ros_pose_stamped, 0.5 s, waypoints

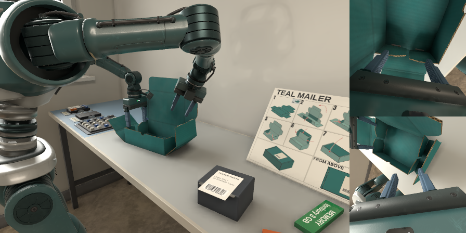R 489 -145 187, -10 48 -87, 68 -60 -41, 50. L 457 128 83, 0 -1 -100, -99 -16 0, 91. Base. Camera -92 -775 422, 63 72 -29, 75 -66 -2
right_pose: {position: {x: 0.4895, y: -0.1451, z: 0.1867}, orientation: {x: -0.894, y: -0.368, z: -0.048, w: 0.249}}
right_gripper: {position: 0.0496}
left_pose: {position: {x: 0.4573, y: 0.1285, z: 0.0828}, orientation: {x: 0.763, y: -0.647, z: 0.005, w: 0.002}}
left_gripper: {position: 0.0908}
base: {forward: 0.0000, left: 0.0000, turn_left: 0.000}

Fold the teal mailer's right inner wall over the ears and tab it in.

right_pose: {position: {x: 0.5436, y: -0.2197, z: 0.1267}, orientation: {x: -0.906, y: -0.064, z: -0.035, w: 0.416}}
left_pose: {position: {x: 0.4558, y: 0.1298, z: 0.0664}, orientation: {x: 0.763, y: -0.647, z: 0.003, w: 0.004}}
left_gripper: {position: 0.0916}
base: {forward: 0.0004, left: 0.0001, turn_left: 0.000}
